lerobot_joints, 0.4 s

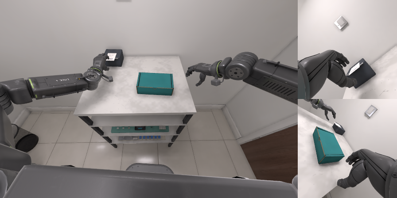R joints 86 66 -90 115 75 -40 16, 532 -191 976, 16 12 -98, 77 61 19, 55, tips 12 6 104, 17 73 105, 4 73 106, -10 73 102, -23 75 91. L joints 84 57 -110 98 -24 -47 120, 668 285 951, 74 1 -67, -67 -3 -74, 46, tips 13 -10 105, 18 -69 105, 3 -69 105, -10 -69 102, -23 -71 91. Torso joints 694. Base. Camera 126 4 1355, 59 3 -81, 6 -100 0
{"right_j1.pos": 86.5, "right_j2.pos": 66.1, "right_j3.pos": -90.0, "right_j4.pos": 114.6, "right_j5.pos": 75.1, "right_j6.pos": -40.5, "right_j7.pos": 16.1, "right_grip.pos": 68, "right_thumb_x.pos": 12.4, "right_thumb_y.pos": 5.9, "right_thumb_z.pos": 104.3, "right_index_x.pos": 17.5, "right_index_y.pos": 73.0, "right_index_z.pos": 105.4, "right_middle_x.pos": 3.7, "right_middle_y.pos": 73.1, "right_middle_z.pos": 105.6, "right_ring_x.pos": -10.5, "right_ring_y.pos": 73.3, "right_ring_z.pos": 102.1, "right_little_x.pos": -23.1, "right_little_y.pos": 75.2, "right_little_z.pos": 91.5, "left_j1.pos": 84.0, "left_j2.pos": 56.7, "left_j3.pos": -110.3, "left_j4.pos": 97.8, "left_j5.pos": -24.0, "left_j6.pos": -47.2, "left_j7.pos": 119.8, "left_grip.pos": 58, "left_thumb_x.pos": 12.7, "left_thumb_y.pos": -10.0, "left_thumb_z.pos": 104.6, "left_index_x.pos": 17.7, "left_index_y.pos": -69.2, "left_index_z.pos": 104.9, "left_middle_x.pos": 3.4, "left_middle_y.pos": -68.7, "left_middle_z.pos": 105.1, "left_ring_x.pos": -10.5, "left_ring_y.pos": -69.1, "left_ring_z.pos": 102.0, "left_little_x.pos": -23.3, "left_little_y.pos": -70.7, "left_little_z.pos": 91.3, "t1.pos": 694.0, "forward.pos": 0.0, "left.pos": 0.0, "turn_left.pos": 0.0}

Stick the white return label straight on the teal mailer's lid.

{"right_j1.pos": 86.5, "right_j2.pos": 67.0, "right_j3.pos": -89.9, "right_j4.pos": 114.2, "right_j5.pos": 77.3, "right_j6.pos": -40.2, "right_j7.pos": 13.5, "right_grip.pos": 67, "right_thumb_x.pos": 12.6, "right_thumb_y.pos": 5.7, "right_thumb_z.pos": 104.3, "right_index_x.pos": 17.4, "right_index_y.pos": 72.7, "right_index_z.pos": 104.6, "right_middle_x.pos": 3.7, "right_middle_y.pos": 73.3, "right_middle_z.pos": 105.6, "right_ring_x.pos": -10.5, "right_ring_y.pos": 73.5, "right_ring_z.pos": 102.1, "right_little_x.pos": -23.0, "right_little_y.pos": 75.1, "right_little_z.pos": 91.5, "left_j1.pos": 80.0, "left_j2.pos": 53.0, "left_j3.pos": -108.6, "left_j4.pos": 89.2, "left_j5.pos": -30.5, "left_j6.pos": -45.5, "left_j7.pos": 125.4, "left_grip.pos": 58, "left_thumb_x.pos": 12.9, "left_thumb_y.pos": -9.7, "left_thumb_z.pos": 104.6, "left_index_x.pos": 17.6, "left_index_y.pos": -69.2, "left_index_z.pos": 104.8, "left_middle_x.pos": 3.2, "left_middle_y.pos": -69.0, "left_middle_z.pos": 105.1, "left_ring_x.pos": -10.5, "left_ring_y.pos": -68.9, "left_ring_z.pos": 101.9, "left_little_x.pos": -23.3, "left_little_y.pos": -70.7, "left_little_z.pos": 91.3, "t1.pos": 694.0, "forward.pos": 0.0, "left.pos": 0.0, "turn_left.pos": 0.0}
